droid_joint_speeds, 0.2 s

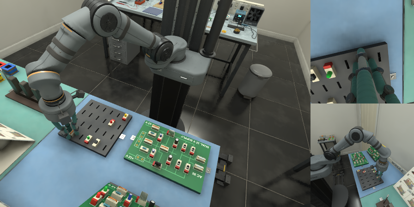R joints 9 18 47 84 -15 57 -73, 598 -226 833, 0 0 -100, 50 -86 0, 24. Torso joints 710. Base. Camera 843 193 1466, -65 -20 -73, -39 92 9

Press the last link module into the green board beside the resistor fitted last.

[0.00, 0.00, 0.00, 0.00, 0.00, 0.00, 0.00, 1.00, 0.000, 0.000, 0.000, 0.00]
